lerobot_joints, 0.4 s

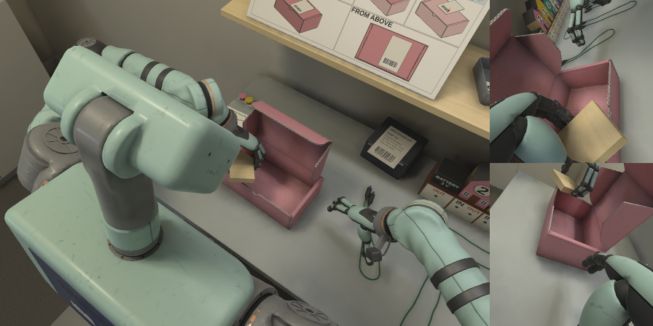R joints 42 84 -40 128 113 -63 9, 374 -220 886, -21 1 -98, 50 86 -10, 81, tips 13 -31 89, 18 110 90, 3 110 91. L joints 71 59 -61 133 91 -78 65, 374 65 913, -19 1 -98, -64 76 13, 51, tips 13 -8 105, 18 -70 105, 4 -71 105. Torso joints 208. Base. Camera -15 -226 1653, 45 32 -83, 59 -81 0
{"right_j1.pos": 41.9, "right_j2.pos": 84.3, "right_j3.pos": -40.2, "right_j4.pos": 128.2, "right_j5.pos": 113.1, "right_j6.pos": -63.1, "right_j7.pos": 9.2, "right_grip.pos": 100, "right_thumb_x.pos": 13.1, "right_thumb_y.pos": -31.4, "right_thumb_z.pos": 88.6, "right_index_x.pos": 17.8, "right_index_y.pos": 109.8, "right_index_z.pos": 89.7, "right_middle_x.pos": 3.4, "right_middle_y.pos": 110.3, "right_middle_z.pos": 90.6, "left_j1.pos": 71.3, "left_j2.pos": 59.2, "left_j3.pos": -60.6, "left_j4.pos": 133.0, "left_j5.pos": 90.8, "left_j6.pos": -78.2, "left_j7.pos": 65.0, "left_grip.pos": 63, "left_thumb_x.pos": 12.8, "left_thumb_y.pos": -7.7, "left_thumb_z.pos": 104.5, "left_index_x.pos": 17.8, "left_index_y.pos": -70.2, "left_index_z.pos": 105.4, "left_middle_x.pos": 3.8, "left_middle_y.pos": -71.4, "left_middle_z.pos": 105.4, "t1.pos": 207.8, "forward.pos": 0.0, "left.pos": 0.0, "turn_left.pos": 0.0}

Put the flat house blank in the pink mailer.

{"right_j1.pos": 41.8, "right_j2.pos": 84.3, "right_j3.pos": -40.2, "right_j4.pos": 128.2, "right_j5.pos": 113.1, "right_j6.pos": -63.0, "right_j7.pos": 9.1, "right_grip.pos": 100, "right_thumb_x.pos": 13.6, "right_thumb_y.pos": -31.4, "right_thumb_z.pos": 89.3, "right_index_x.pos": 18.0, "right_index_y.pos": 110.4, "right_index_z.pos": 90.0, "right_middle_x.pos": 3.3, "right_middle_y.pos": 110.3, "right_middle_z.pos": 90.5, "left_j1.pos": 83.1, "left_j2.pos": 42.9, "left_j3.pos": -72.4, "left_j4.pos": 129.2, "left_j5.pos": 81.2, "left_j6.pos": -99.5, "left_j7.pos": 112.5, "left_grip.pos": 44, "left_thumb_x.pos": 14.5, "left_thumb_y.pos": -31.4, "left_thumb_z.pos": 100.6, "left_index_x.pos": 17.1, "left_index_y.pos": -54.9, "left_index_z.pos": 103.4, "left_middle_x.pos": 3.6, "left_middle_y.pos": -63.7, "left_middle_z.pos": 104.3, "t1.pos": 207.8, "forward.pos": 0.1, "left.pos": 0.0, "turn_left.pos": 0.0}
